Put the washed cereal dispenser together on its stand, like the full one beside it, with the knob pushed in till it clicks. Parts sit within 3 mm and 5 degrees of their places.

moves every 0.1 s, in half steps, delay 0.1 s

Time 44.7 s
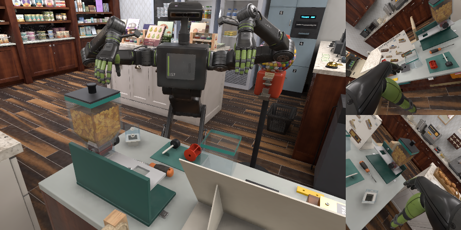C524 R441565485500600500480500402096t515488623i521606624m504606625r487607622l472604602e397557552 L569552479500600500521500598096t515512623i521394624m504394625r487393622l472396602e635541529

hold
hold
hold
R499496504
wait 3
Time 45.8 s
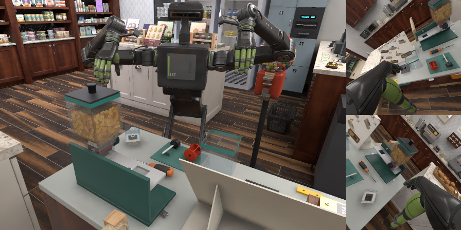C524 R440565486500600500478500403096t515488623i521606624m504606625r487607622l472604602e398557551 L568551477500600500523500597096t515512623i521394624m504394625r487393622l472396602e636541526

B533535463
B538540457
B542544452
R498498500 B544545450
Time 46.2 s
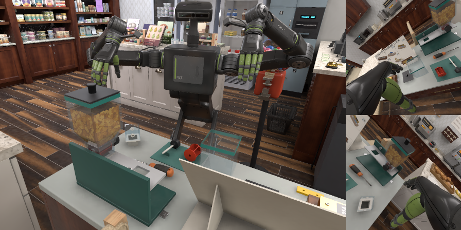C524 R441565476500600500466500406096t515488623i521606624m504606625r487607622l472604602e405557548 L567552452500600500534500594096t515512623i521394624m504394625r487393622l472396602e639542497

B544544451
B542542453
B537538458
B532534463
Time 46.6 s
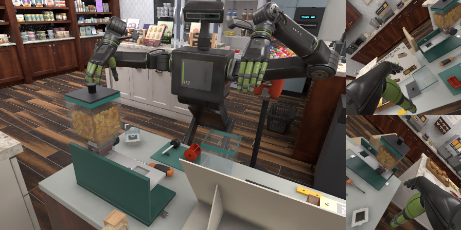C524 R439565466500600501453501412096t515488623i521606624m504606625r487607622l472604602e414557543 L560552424500600501548499588096t515512623i521394624m504394625r487393622l472396602e638541457

B525526472
B517518480
B508509491
hold
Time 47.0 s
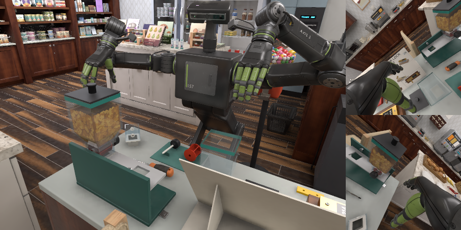C524 R437565461500600501446501416096t515488623i521606624m504606625r487607622l472604602e420557540 L555552409500600501554499584096t515512623i521394624m504394625r487393622l472396602e634541434

hold
hold
hold
hold
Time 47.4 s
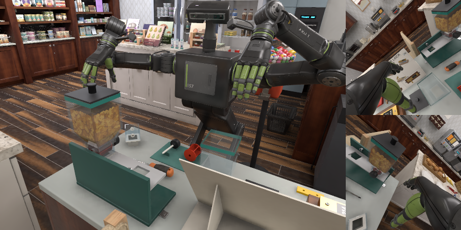C524 R437565462500600500446500416096t515488623i521606624m504606625r487607622l472604602e420557539 L555551411500600500554500584096t515512623i521394624m504394625r487393622l472396602e635541433

hold
hold
hold
hold
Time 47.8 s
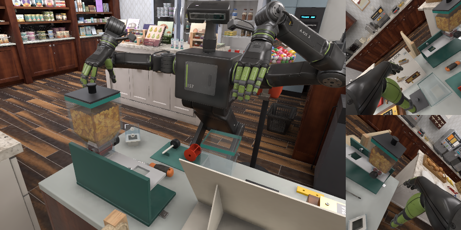C524 R437565461500600500446501416096t515488623i521606624m504606625r487607622l472604602e420557539 L555552410500600501554499584096t515512623i521394624m504394625r487393622l472396602e634541433

Lr500504501
Li501500500m501500500r500524499l501512505
Li502500500m502500500r501558481l504543504
R500498502 L500498502i502500500r502559455l507563480
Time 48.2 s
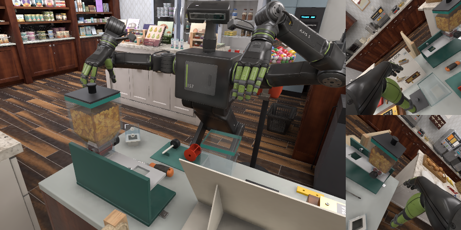C524 R437565461500600500446501416096t515488623i521606624m504606625r487607622l472604602e420557539 L555552410500600500554500584096t515512623i522395624m505394625r487410622l473403606e634541433

Lr503538450l506550456
Lr502511468l503522458
Ll500502476
Ll500499494
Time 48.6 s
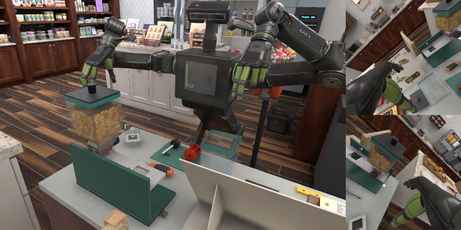C524 R437565461500600500446501416096t515488623i521606624m504606625r487607622l472604602e420557539 L555552410500600500554500584096t515512623i523394624m506394625r490460571l479462565e634541432

L495500507t500492501i501508501m500508500r500499495l500499496
L478510517500506498500t500488501m500512500
L458520531497510496500t500492501i500507501m500511500
L440528544497514496500t500495500i500505500m500505500
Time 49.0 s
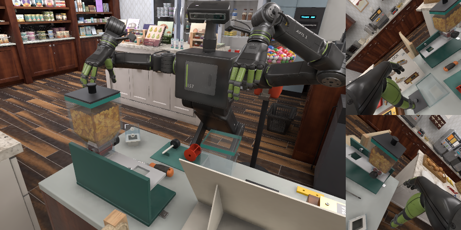C524 R437565461500600500446501416096t515488623i521606624m504606625r487607622l472604602e420557539 L551553412501600500557499582085t515503624i524402625m506403625r490460566l478461560e633541432

L427532554495516497500t500495501
L420536559495518497500t500499500i500500499m500501500e442476479
L418540559495520497500t500499500i500501500e434474480
L418540559495520497500
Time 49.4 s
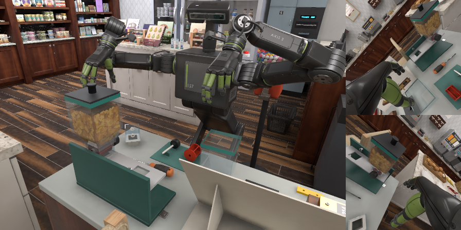C524 R437565461500600500446501416096t515488623i521606624m504606625r487607622l472604602e420557539 L535561423504600497567500575079t515499625i524405625m506406625r490460566l478461560e623537427

L418540559495518497500
L420542559495518497500
L420542559495520497500
L418542559495520497500e402486495
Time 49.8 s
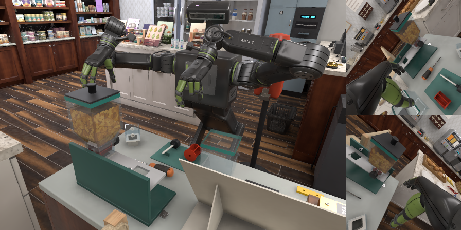C524 R437565461500600500446501416096t515488623i521606624m504606625r487607622l472604602e420557539 L517571436507599492577500564078t515499625i524407625m506407625r490460566l478461560e605533423

L418542559495518497500e401488501
L420542559493518497500e400494505
L422544559494520499500
L422544557496520499500
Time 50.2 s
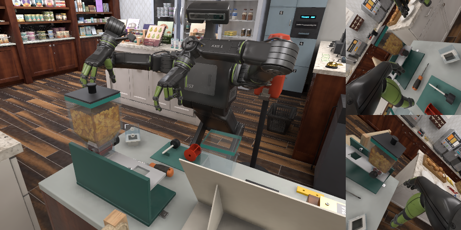C524 R437565461500600500446501416096t515488623i521606624m504606625r487607622l472604602e420557539 L499581448509599487585499552078t515499625i524407625m506407625r490460566l478461560e582531423

L422546557496520499500
L424546556494518499500
L424548556494520499500e408518534
L424550556494520499500e415520537
